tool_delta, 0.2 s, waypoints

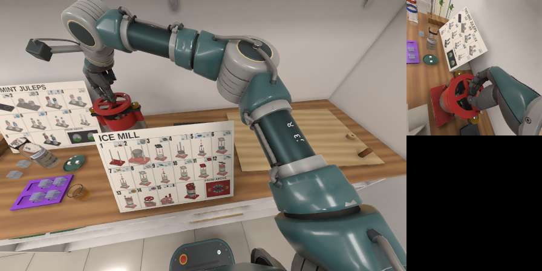R -314 256 395, 1 100 -3, -80 2 60, 18, tips 14 31 125, 24 63 125, 6 64 125, -10 43 56, -22 42 51. Base. Head -9 49. Camera 556, 0 75 66, 100 0 0

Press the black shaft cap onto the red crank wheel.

R500500500500500500519t501490499i500511500m500510500r500499503l501497503 B500500500
